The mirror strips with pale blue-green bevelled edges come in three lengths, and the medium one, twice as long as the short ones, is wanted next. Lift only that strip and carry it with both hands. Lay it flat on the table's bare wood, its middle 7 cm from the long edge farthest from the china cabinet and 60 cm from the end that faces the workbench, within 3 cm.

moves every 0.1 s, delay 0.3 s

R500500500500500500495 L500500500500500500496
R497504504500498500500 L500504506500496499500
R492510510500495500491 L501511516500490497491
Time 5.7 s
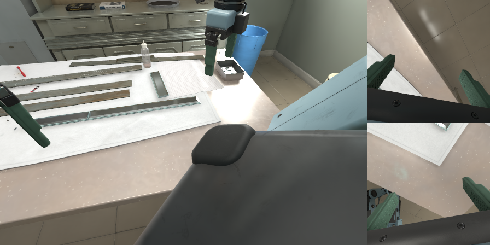C546 R522556360500600499556500583110e594508334 L440547277500600500444500417110e409506207

R486518518500490500500 L501520529501483494500
R481525525500486500491 L502528540501476492492
R478529528500484500500 L502533545501472491500
R478531529500484500490 L502535546501471491491
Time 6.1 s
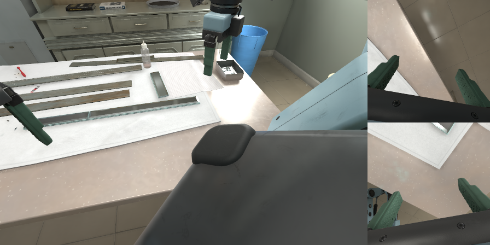C546 R518561366500600499547500588089e591510338 L440553286506600502461504408091e410509212

R478532528501484501500 L501536545502471491500
R479532527501483501491 L501537544502471491492
R479533525501483500500 L501539543502471491500
R480535524501484500500 L501541542502471491500
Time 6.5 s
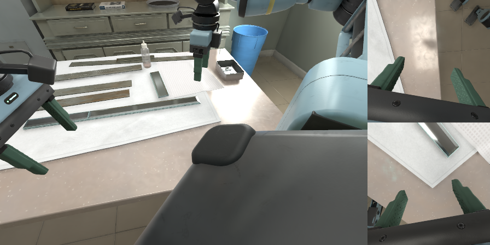C546 R508575378500600499524501597070e580514346 L441569306518598508504507400074e414520225

R482538522500484501500 L501543539502471491500e515528520
R484539521500483501500 L501545535502471491500e514527517
R487537516501484501500 L501544528502474492500
R491534511501487501500 L501541520501477493500
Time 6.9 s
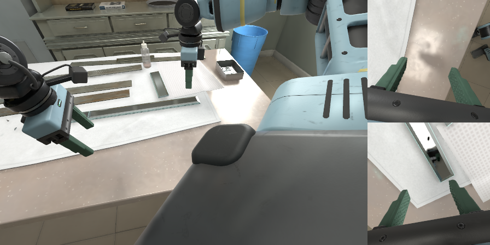C546 R501588387501600499503501600067e567514351 L442584321525595517541506409072e421532235

R495527506501490500500 L500532512501482495500
R497519503501493500500 L500523506501487496500
R499511501500496501500 L500513502501493498500
hold
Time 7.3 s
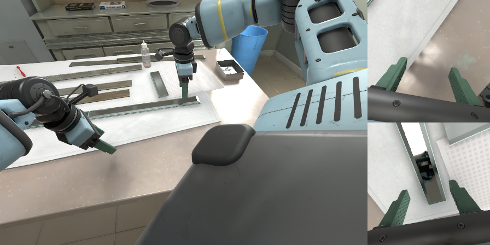C546 R497604392501600500481500598067e558519355 L442602331527592529571500430072e425543238

L500501500500499500500
hold
hold
R500506499500499500500
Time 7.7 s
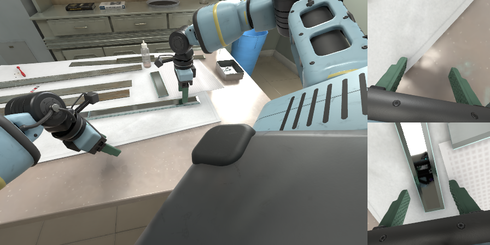C546 R497606392500600500479500598067e557520355 L442605331527591530575500433072e424545238

R500515498
R500518498500499500500
R500515499
R499510500
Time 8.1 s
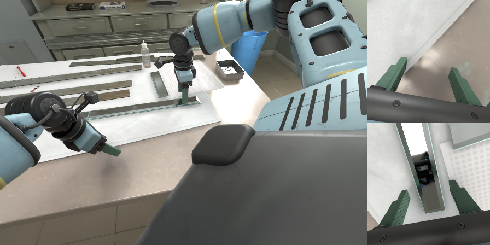C546 R497609392500600500478500598067e557521356 L442605331527591530575500433072e424545238

R500507500
R500504500
R500503500500500500497
hold
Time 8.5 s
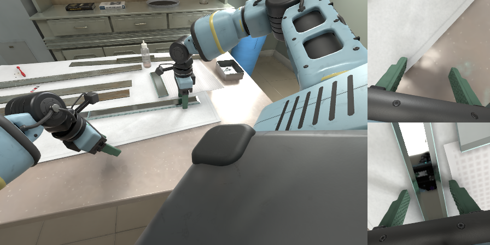C546 R497613392500600500478500598067e555522356 L442605331527591530575500433072e424545238

hold
hold
hold
hold
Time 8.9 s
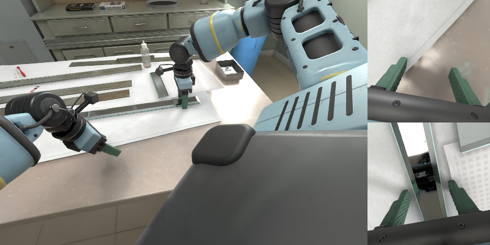C546 R497614392499600500478500598065e555522356 L442605331527591530575500433072e424545238

hold
R501499499500500499494
R501495499500500499490
R500496500500500500460
R500498500500500501460
R500500500500500500490
R500499500500499500490
R501499500500498500490
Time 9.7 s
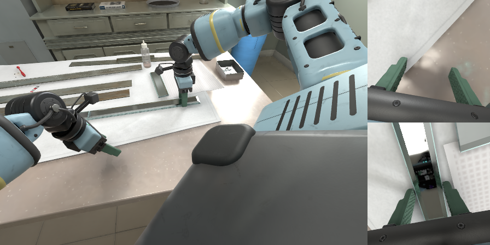C546 R497612392500600500478500598046e556522356 L442605331527591530575500433072e424545238

R501498500500495499500
R501499501500490499500
R500499501500486499500
R500500500500485499500
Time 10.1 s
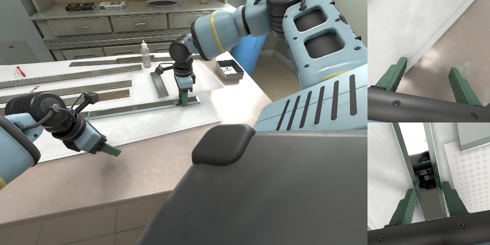C546 R497612392500600500476500597045e556522356 L442605331527591530575500433072e424545238

R500499500501485500500
R500499500501484500500 L500501500
R500500500500484500500 L500503500
R499500500500485499500 L500506499
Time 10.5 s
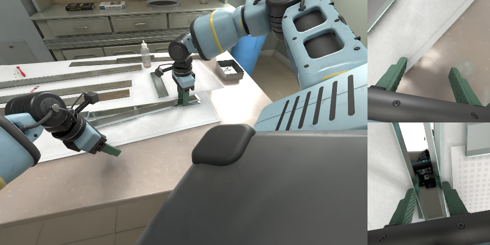C546 R497612392502600501457500590046e555522356 L442605331527591530575500433072e424545238

R500500500500485499500 L500508499
R500500500500487500500 L500508499
R500500500500490500500 L501506499
R500500500500493500500 L501504499
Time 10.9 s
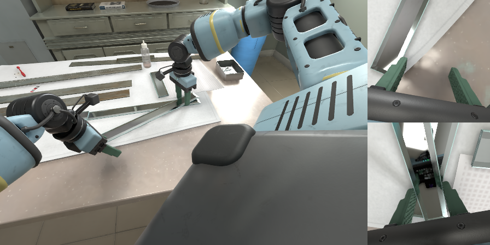C546 R497612392503600502437500577046e556523356 L442606331527591530575500433072e424546238

R500500500500496500500 L500503499
R500500500500498500500
hold
hold
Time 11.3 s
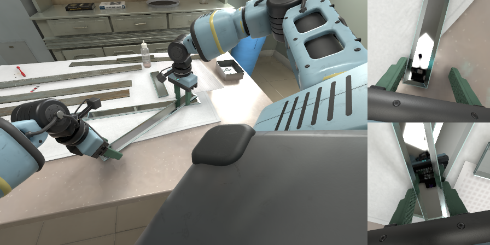C546 R497612392502600502426500568045e556523356 L442609331527591530575500433072e424547238

L497503503
L495506505500500500492
L496507503
L499504501
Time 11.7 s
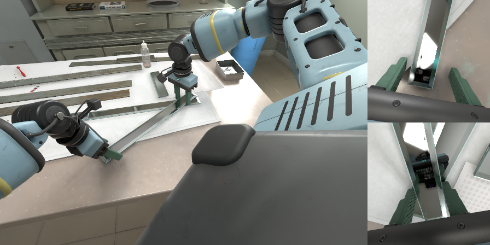C546 R497612392502600503426500567045e556523356 L442609331527591530575500433072e425548238

L500502500
L500501500
hold
L500501500500500500460
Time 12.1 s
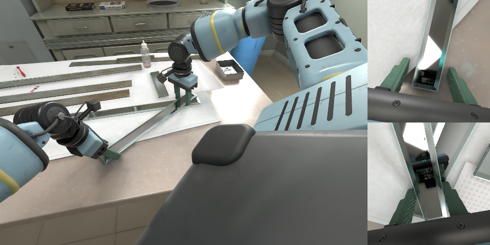C546 R497612392502600503426500567045e556523356 L441611332527591530575500433064e426549239

L500501500500500500460
L500501500500500500460
L500500500500500500460
R500499500 L500499500500500500490
R501494500 L500494500500500500490
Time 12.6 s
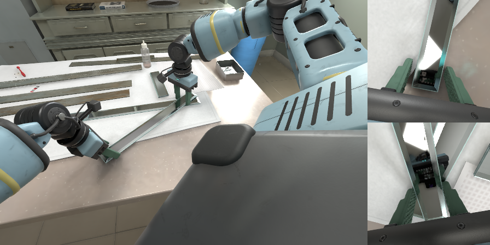C546 R497612392502600503426500567045e556523356 L440612332527591530575500433046e426549239

R501488500 L500487500500500500490
R500481500499499501500 L500479500
R500477500498499502500 L499474500
R500479500 L499477500
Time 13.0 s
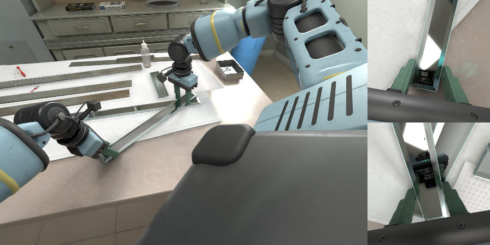C546 R497610392502600502426500567045e557522356 L441610332527591530575500433046e426548239

R500485500499499501500 L499483500
R500492500 L499492500
L500497500
hold
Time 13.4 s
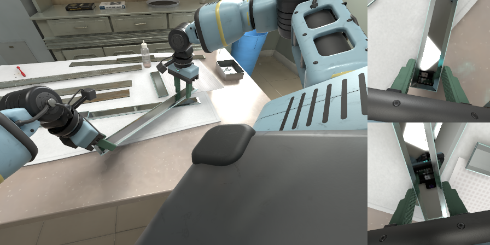C546 R497602392501600501426500567046e560521355 L441600332527591530574500433046e425543238

hold
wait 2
R500496491500502501500 L495496495500502500500
R500492480500504501500 L490492490500505500500
R500488467500507501500 L484489484500508499500
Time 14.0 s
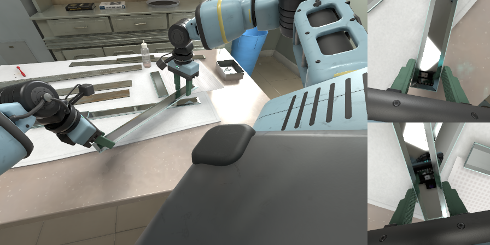C546 R497601392500600500426500567045e560520355 L440599332527591530574500433046e425542238

R501488457499510500500e518494494 L480489480500510499500
R500489452499511501500 L479490478499511499500
R499491450499511501500 L479492478499512500500
R498494449499511501500 L480495479500512500500
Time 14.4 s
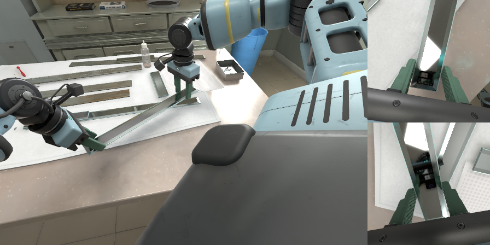C546 R497597379501600501434500576046e566519353 L434595326530591528566501425046e419541233

R498497448499511501500 L480497479500512500500
R497500448499511501500 L482500480500512499500
R497502448499511501500 L483503481499511499500
R496505448499511501500 L484507481499511500500
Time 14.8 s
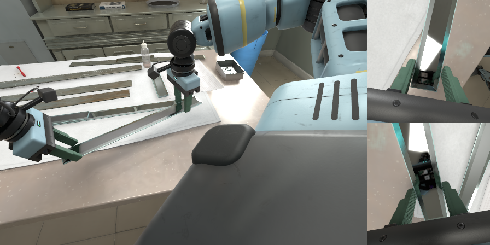C546 R497594354500600501452499588046e570517351 L424592315535591520548501413046e413540228

R495509449499510501500 L485510482500511500500
R494514452499510501500 L487516484500510500500
R494519456499509501500 L489521486500509500500
R495524466499506501500 L493525489500507499500
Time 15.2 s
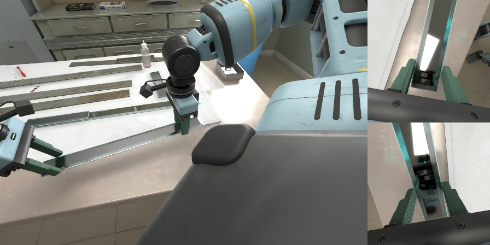C546 R495598332500600501468499595046e564511351 L416596307538591513532500405046e410543224

R496525476499504501500 L496527493500505499500
R498524486499502500500 L499526497
R498521493 L501523499500501500500
R499518497 L502519501
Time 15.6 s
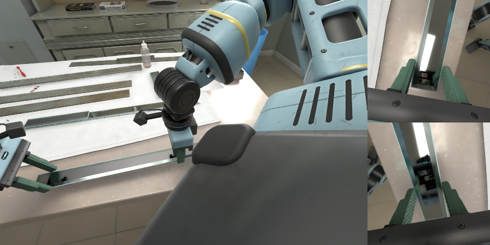C546 R494608319500600501479499598045e548508352 L412606302540591509522500402046e409548223

R499514499 L502515502
R499508501 L503508502
hold
hold
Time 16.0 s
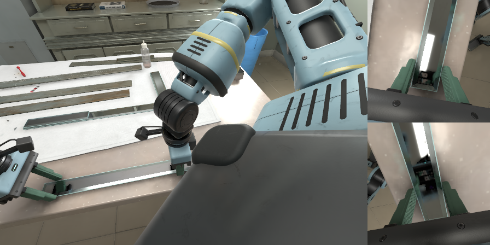C546 R494615318500600501480499598046e542511353 L412612302540591508521500402046e410552223

R499502501 L503503502
R499501501499499500523 L503502502500499500523
L503501502
hold
R500501502
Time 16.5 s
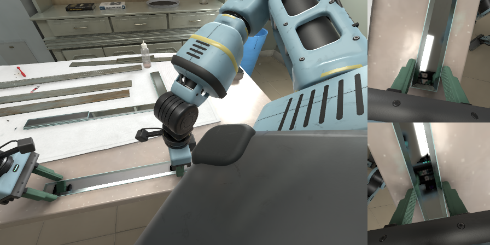C546 R494615318500600501479499598046e541511353 L412612302540591509521500402046e410552223

R500499502 L500500501
R500492502 L500492501
R500482501 L500482500
R500468500 L500468500e496480498
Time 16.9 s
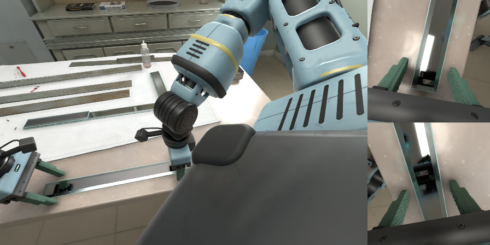C546 R493615318500600500479500598068e542511353 L412612302540591509522500402068e410552223

R500459500 L500459500e497475499
R501459500 L500458500
R500465500 L500465500
R500479500 L500479500
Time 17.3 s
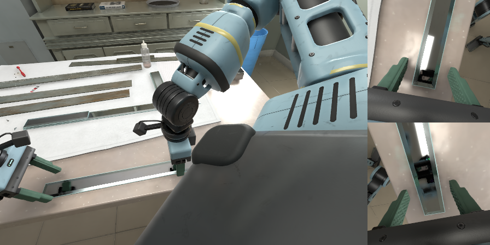C546 R493602318500600500479500598069e550505351 L412600302540591509522500402069e408545222

hold
hold
hold
hold
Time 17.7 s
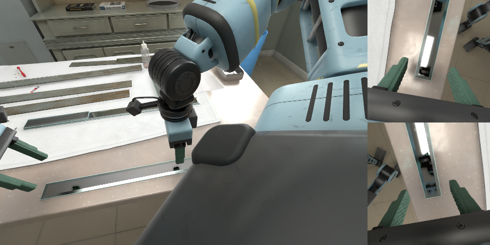C546 R494593318500600500479500598069e555502348 L412590302540591509522500402069e408540222

hold
hold
hold
hold
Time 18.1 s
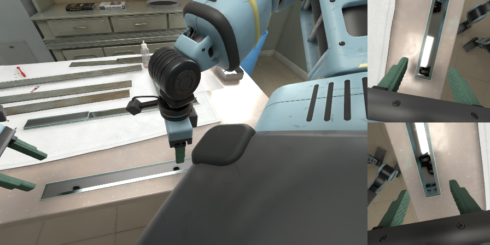C546 R494593318500600500479500598069e555502348 L412590302540591509522500402069e408540222

hold
hold
hold
hold
